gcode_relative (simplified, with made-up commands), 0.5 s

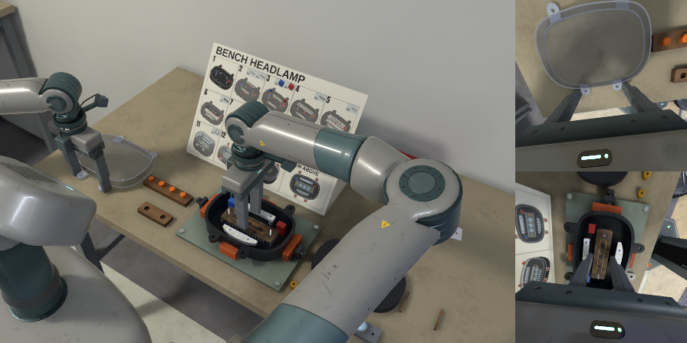R 496 19 61, 0 0 -100, -99 -10 0, 41. L 365 430 15, 0 -1 -100, 10 -99 1, 98. Camera -15 -396 840, 57 44 -70, 63 -78 2

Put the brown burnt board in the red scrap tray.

T1 G91 G1 X-0.8 Y-0.2 Z-9.6
T2 G91 G1 X0.0 Y0.0 Z0.0 A0.0 B0.0 C0.0 S87.5
